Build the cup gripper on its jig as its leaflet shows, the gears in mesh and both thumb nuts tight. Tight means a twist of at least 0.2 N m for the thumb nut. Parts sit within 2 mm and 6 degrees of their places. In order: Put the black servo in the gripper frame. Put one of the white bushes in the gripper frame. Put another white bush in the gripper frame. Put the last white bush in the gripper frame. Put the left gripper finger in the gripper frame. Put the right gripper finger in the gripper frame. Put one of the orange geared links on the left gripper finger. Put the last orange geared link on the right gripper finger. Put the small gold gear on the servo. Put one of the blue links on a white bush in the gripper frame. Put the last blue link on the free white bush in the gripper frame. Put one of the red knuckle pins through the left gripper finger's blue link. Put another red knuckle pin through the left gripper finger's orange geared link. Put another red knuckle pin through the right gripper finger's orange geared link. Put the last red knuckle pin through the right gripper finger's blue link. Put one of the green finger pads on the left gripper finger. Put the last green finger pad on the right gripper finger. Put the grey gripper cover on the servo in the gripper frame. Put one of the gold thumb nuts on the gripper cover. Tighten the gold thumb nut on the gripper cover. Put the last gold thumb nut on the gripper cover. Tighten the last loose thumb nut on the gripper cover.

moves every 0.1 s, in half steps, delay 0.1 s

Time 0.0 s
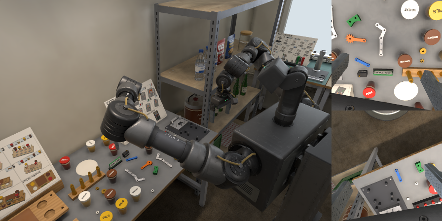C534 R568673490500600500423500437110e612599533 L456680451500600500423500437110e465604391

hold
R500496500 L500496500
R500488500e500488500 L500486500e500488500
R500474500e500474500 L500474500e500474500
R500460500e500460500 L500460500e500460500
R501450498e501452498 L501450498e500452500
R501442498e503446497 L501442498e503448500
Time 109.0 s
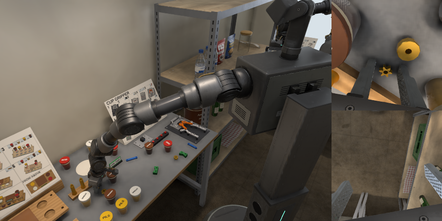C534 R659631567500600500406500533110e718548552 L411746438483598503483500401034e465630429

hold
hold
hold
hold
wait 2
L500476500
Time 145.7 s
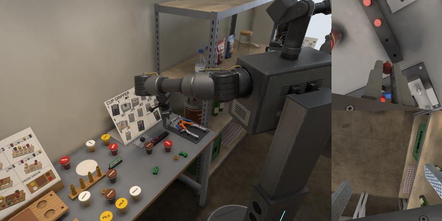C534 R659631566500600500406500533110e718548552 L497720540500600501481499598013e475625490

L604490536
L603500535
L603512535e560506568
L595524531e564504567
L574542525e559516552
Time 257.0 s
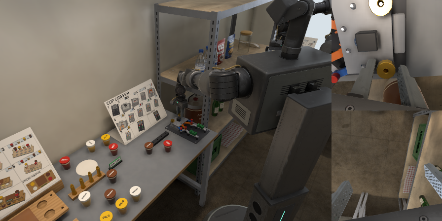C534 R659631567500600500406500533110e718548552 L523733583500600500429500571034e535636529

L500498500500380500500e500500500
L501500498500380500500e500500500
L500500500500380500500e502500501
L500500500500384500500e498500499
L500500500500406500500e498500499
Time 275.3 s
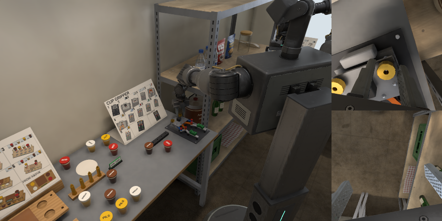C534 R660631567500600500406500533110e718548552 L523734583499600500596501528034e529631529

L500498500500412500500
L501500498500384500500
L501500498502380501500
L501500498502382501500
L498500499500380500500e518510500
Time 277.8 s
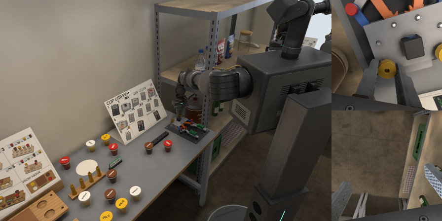C534 R659631566500600500406500533110e718548552 L523734583499600500401499483026e535636529

L500500500498620499500e498500499
L500500500500618500500e501502498
L500500500500620500500e500502500
L499500502500620500500e494498500
L499500502500620500500
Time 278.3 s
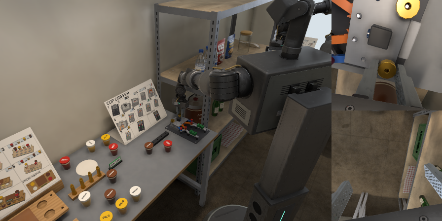C534 R660631567500600500406500533110e718548552 L523734583499600500433499574026e534636529

L499500502500620500500
L499500502498618499500
L499500502498618499500
L499500502500620500500e489486504
L497500503500622500500
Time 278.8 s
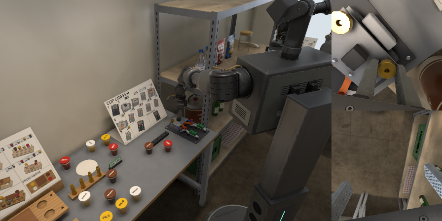C534 R660631566500600500406500533110e718548552 L523734583500600500527500596026e529632529

L497500503500620500500e500498500
L497500503500618500500e502500501
L499500504500594500500
L499500504500570500514e501498498
L499498504502538501508
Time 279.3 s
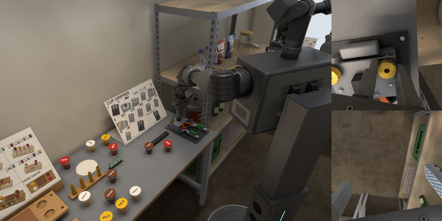C534 R660631566500600500406500533110e718548552 L523734582500600499590501543026e529631529

hold
hold
hold
hold
hold
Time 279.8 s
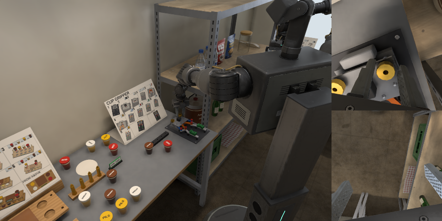C534 R660631567500600500406500533110e718548552 L523733583499600500596501527034e528630529

L500502500500454500500
L500502500501410498500
L502500501501382498500e527530497
L500498500500382500500
L503500497500380500500e540524500
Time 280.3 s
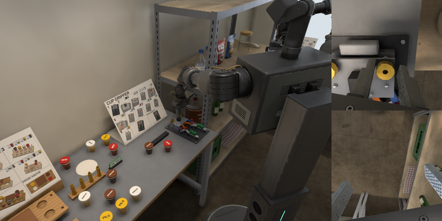C534 R659631567500600500406500533110e718548552 L523733583500600500566500575034e533635529

L500500497500382500500e516510500
L500500497500382500500e504502501
L498500499500380500500e502500501
L500500500500380500500e502498501
L500500500500382500500e502500501
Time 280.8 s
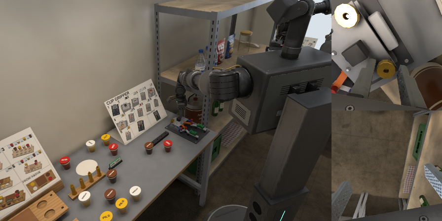C534 R659631567500600500406500533110e718548552 L523734583500600500472500596034e535637529

L502498501500382500500e499498502
L500500500500380500500e500500500
L498500499500380500500e500500500
L498500499500380500500e500500500
L500500500500382500500e500500500
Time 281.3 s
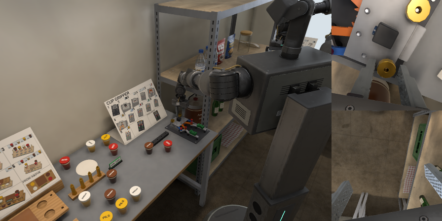C534 R660631567500600500406500533110e718548552 L523734583500600500404500528034e536637529

L500500500500384500500e500500500
L501500498500406500500e497498500
L500500500500432500480
L500498500500462500500
L500500500e497500500
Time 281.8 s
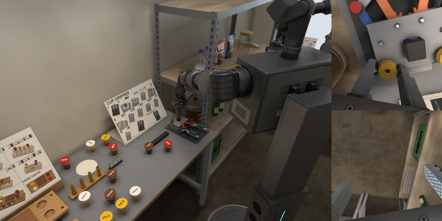C534 R660631567500600500406500533110e718548552 L523734583500600500411499455034e536637529

Le490498499
L503500500500508500500
L502500501500546500500e496496502
L502500501500588500500e494496500
L502500501500614500500e498500499
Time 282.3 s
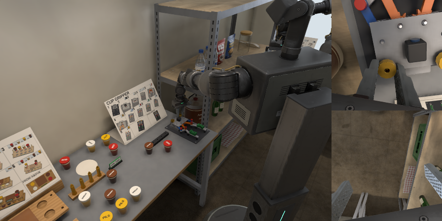C534 R659631567500600500406500533110e718548552 L523734583499600500410499457025e535636529

L500500500500618500500e500502500
L500500500500620500500e500500500
L500500500500620500500e500500500
L500500500498622499500e498498499
L500500500498620499500e492494501
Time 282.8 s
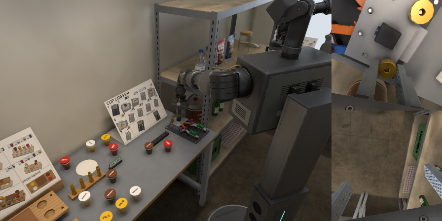C534 R660631567500600500406500533110e718548552 L523734583499600500414499551025e535636529

L499500502500618500500
L499500502500620500500
L499500502500620500500
L497500503500620500500
L497500503500620500500e493490502
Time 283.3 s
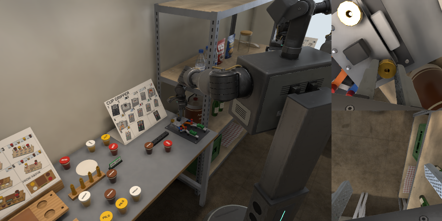C534 R660631566500600500406500533110e718548552 L523734583499600500498500600025e530633529

L497500503500618500500e499498502
L497500503500620500500e502504501
L497500503500616500500e502502501
L499500504500594500500
L499500504500570500515e504500501
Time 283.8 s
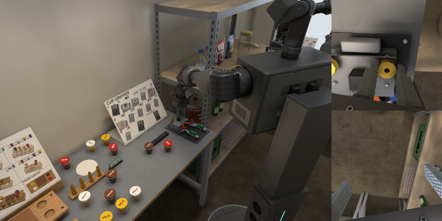C534 R660631566500600500406500533110e718548552 L523734582500600500587500549025e529631529

L499500504500538500509
hold
L499500502500502500500
hold
hold
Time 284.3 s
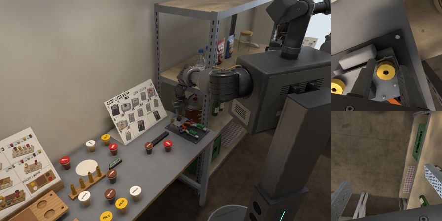C534 R660631567500600500406500533110e718548552 L523734583500600500596500527034e529631529

hold
hold
hold
L502500501500456500500
L502500501502410501500
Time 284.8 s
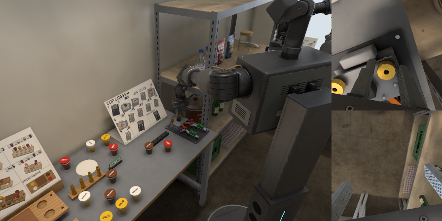C534 R660631567500600500406500533110e718548552 L523734583500600500596500528034e529631529

L501500498500382500500
L500500497500382500500
L501500498500382500500
L500500500500382500500e523512501
L500500500500382500500e507502501
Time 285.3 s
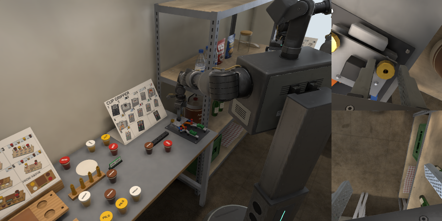C534 R659631567500600500406500533110e718548552 L523734583500600500522500598034e536637529

L498500499500380500500e497498500
L500500497500380500500e502500501
L500500497500378500500e500500500
L500500500500380500500e500500500
L499498502500382500500e500500500
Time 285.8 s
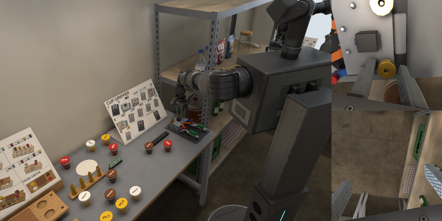C534 R659631567500600500406500533110e718548552 L523734583500600500436500577034e536637529

L500500500500380500500e500500500
L500498500500380500500e500500500
L501500498500380500500e500500500
L500500500500384500500e500500500
L500500500500404500500e497498500
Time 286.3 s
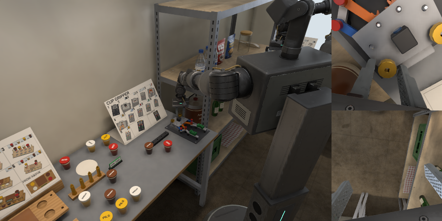C534 R659631567500600500406500533110e718548552 L523734583499600500402499479034e536637529

L500500500500432500480
L498500499500462500500
hold
hold
hold
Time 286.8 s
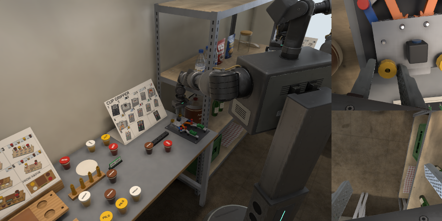C534 R660631567500600500406500533110e718548552 L523734583500600500414500449031e537637529

hold
hold
hold
L502500501500508500500
L502500501500548500500e487494499
L502500501500592500500e486494498
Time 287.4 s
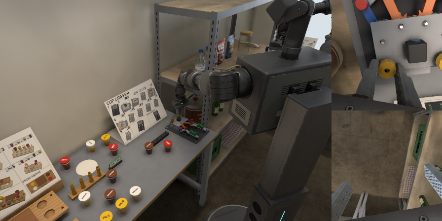C534 R660631566500600500406500533110e718548552 L523734583499600500409499458026e536637529

L502500501500622500500e490496499
L500500500500626500500e498500499
L500500500500628500500e500500500
L500500500500624500500
L500500500500602500500
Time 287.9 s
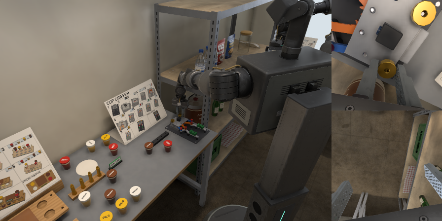C534 R660631567500600500406500533110e718548552 L523734583499600500417499556026e534636529

L500500500500574500500
L499500502500540500500
hold
hold
hold
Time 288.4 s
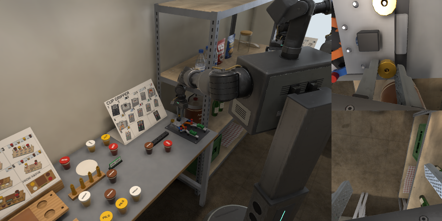C534 R660631566500600500406500533110e718548552 L523734583499600500442499581026e531634529

hold
L499500502500514500500
L499500502500532500500
L499500502500542500500
L499500502500542500500
L499500502500542500500
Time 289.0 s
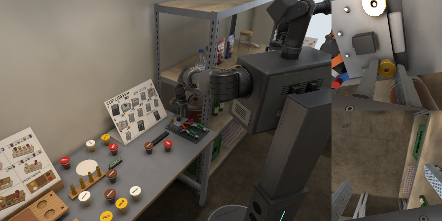C534 R660631566500600500406500533110e718548552 L523734583499600500457499590026e530633529

L499500502500542500500
L499500502500542500500
L499500502500542500500
L497500503500542500500
L497500503500542500500e506506502
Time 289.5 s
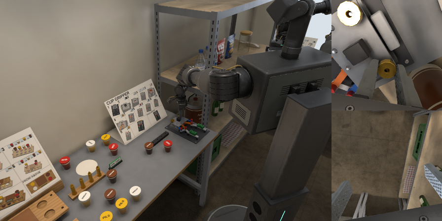C534 R660631566500600500406500533110e718548552 L523734583499600501495499600026e528631529

L497500503499542502500
L497500503500542500500
L497500503500542500500e503502500
L497500503500542500500
L497500503500542500500e506504500
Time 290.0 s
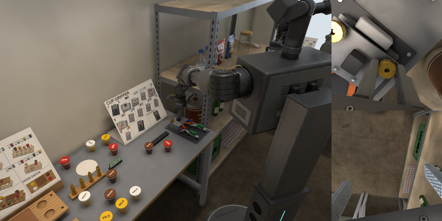C534 R660631566500600500406500533110e718548552 L523734583500600500530500595026e529631529

L497500503500542500500
L499500504500542500500
L500500503502544501500e499500502
L502500501502544501500
L502500501500544500500
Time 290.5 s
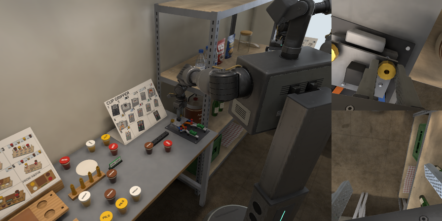C534 R659631566500600500406500533110e718548552 L523734583499600500562501579025e529631529

L502500501500544500500e503502500
L502500501500542500500
L502500501500532500500
L500500500500496500500
hold
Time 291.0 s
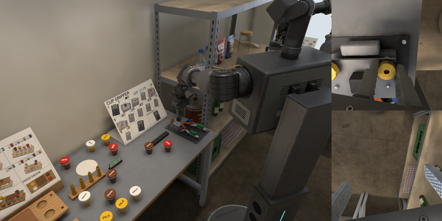C534 R659631567500600500406500533110e718548552 L523734583499600500583501556025e529631529

hold
hold
hold
L500500500500504500500
L500500500500514500500
L500500500500520500500
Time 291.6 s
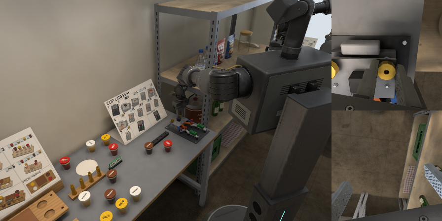C534 R660631567500600500406500533110e718548552 L523734583499600500579501561025e529631529

L500500500500522500500
L500500500500516500500e503504500
hold
hold
hold
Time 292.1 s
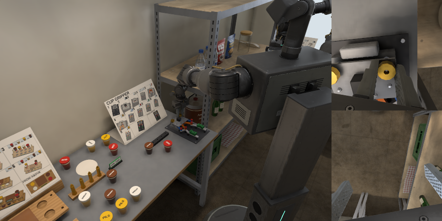C534 R659631567500600500406500533110e718548552 L523734583499600500586501552025e529632529

L500500500500502500514
L500500500500502500506
hold
hold
hold
hold
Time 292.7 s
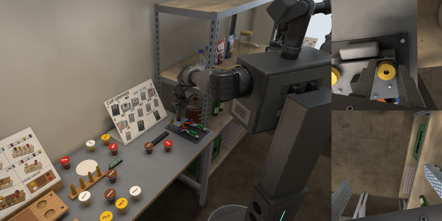C534 R659631567500600500406500533110e718548552 L523734583499600500586501551031e529632529

L500496497500500500539
L500478494
L496460486500500497500
L487450457e397448478
L477452424e368450456
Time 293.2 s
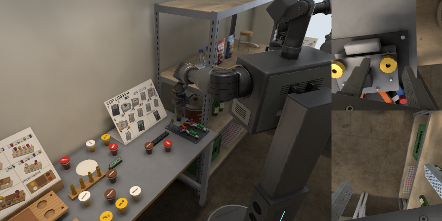C534 R660631567500600500406500533110e718548552 L522729581500600500586500551056e524627529

L470458401
L469466393
L469474387
L470480386
L470482389
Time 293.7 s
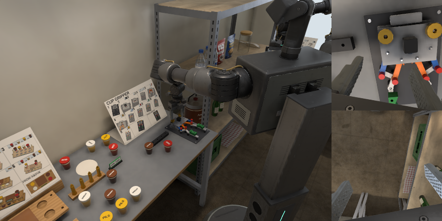C534 R659631566500600500406500533110e718548552 L515720557500600501586500551070e494617514

L470486386
L469486384
L470488386
L470488386e445486417
L472490387e452484418
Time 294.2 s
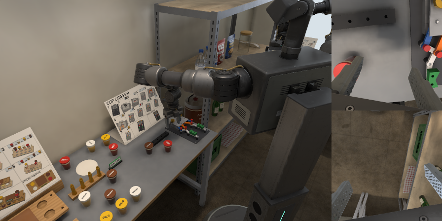C534 R659631567500600500406500533110e718548552 L508717530500600501586500551070e476614494

L470494389497498500500e453490411
L469498390e457498404
L475502395e464502407
L483500405e472498417
L490500427500502500500e480498435
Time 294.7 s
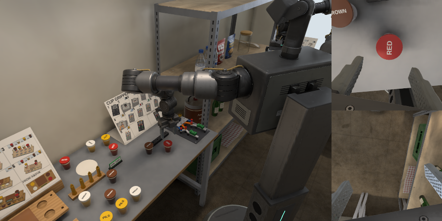C534 R659631567500600500406500533110e718548552 L501716504500600500586500552070e465612472

L494500447
L495502472
hold
L498500499
hold
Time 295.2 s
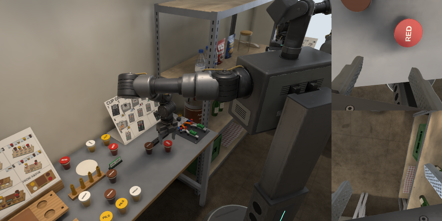C534 R659631567500600500406500533110e718548552 L500716495500600500586500551070e462612462

hold
hold
hold
hold
hold
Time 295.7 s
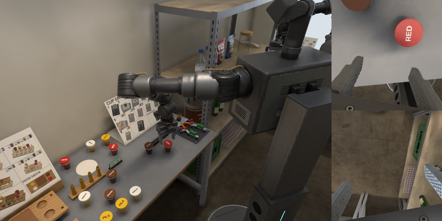C534 R659631567500600500406500533110e718548552 L500716495500600500586500551070e462611462

hold
hold
hold
hold
hold
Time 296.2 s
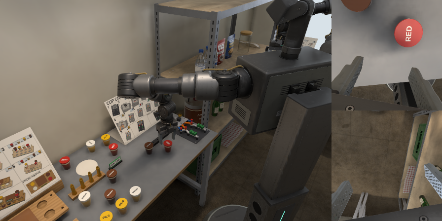C534 R659631567500600500406500533110e718548552 L500716495500600500586500551070e462611462

done
